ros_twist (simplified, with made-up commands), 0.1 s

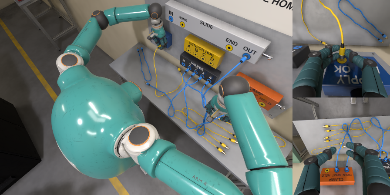R 337 -333 1054, 12 -1 -99, 0 100 -1, 24, tips 0 -21 145, 12 20 146, -12 20 146. L 535 192 975, 7 0 -100, 2 100 1, 10, tips 0 16 145, 12 -11 146, -12 -10 146. Base. Camera 11 -368 1675, 26 44 -86, 72 -68 -13

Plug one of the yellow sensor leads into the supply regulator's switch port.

right_twist: {linear: {x: 0.000, y: 0.000, z: 0.000}, angular: {x: 0.00, y: 0.00, z: 0.00}}
right_gripper: {position: 0.024}
right_thumb: {thumb_x: 0.000, thumb_y: 0.000, thumb_z: 0.000}
right_index: {index_x: 0.000, index_y: 0.000, index_z: 0.000}
right_middle: {middle_x: 0.000, middle_y: 0.000, middle_z: 0.000}
left_twist: {linear: {x: 0.010, y: 0.002, z: -0.006}, angular: {x: 0.00, y: 0.00, z: 0.00}}
left_gripper: {position: 0.000}
left_thumb: {thumb_x: 0.000, thumb_y: -0.051, thumb_z: -0.035}
left_index: {index_x: 0.000, index_y: 0.040, index_z: -0.021}
left_middle: {middle_x: 0.000, middle_y: 0.041, middle_z: -0.025}
cmd_vel: {linear: {x: 0.000, y: 0.000}, angular: {z: 0.00}}
